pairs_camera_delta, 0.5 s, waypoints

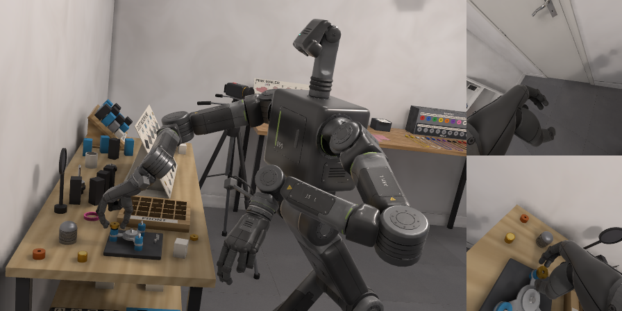R -341 196 1428, -14 95 28, -99 -13 -3, 32, tips 15 23 124, 24 69 126, 7 70 125, -10 40 59, -22 40 52. L 0 264 1122, -14 95 27, 50 -17 85, 45, tips 15 -17 124, 24 -77 126, 7 -76 126, -10 -40 66, -22 -39 60. Base. Camera 690, 14 -95 -27

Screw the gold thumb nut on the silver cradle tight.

R: position x=+0 y=-1 z=+2 rotation rx=+7.5 ry=-51.6 rz=-15.3 grip=-1 thumb thumb_x=+0 thumb_y=+0 thumb_z=+0 index index_x=+0 index_y=+0 index_z=+0 middle middle_x=+0 middle_y=-1 middle_z=+0 ring ring_x=+0 ring_y=+1 ring_z=+6 little little_x=+0 little_y=-1 little_z=+6 | L: position x=+0 y=+0 z=+0 rotation rx=-0.1 ry=+0.0 rz=+0.0 grip=+1 thumb thumb_x=+0 thumb_y=+0 thumb_z=+0 index index_x=+0 index_y=+1 index_z=-1 middle middle_x=+0 middle_y=+0 middle_z=-1 ring ring_x=+0 ring_y=+0 ring_z=+0 little little_x=+0 little_y=+0 little_z=+0 | base forward=+0 left=+0 turn_left=+0.0
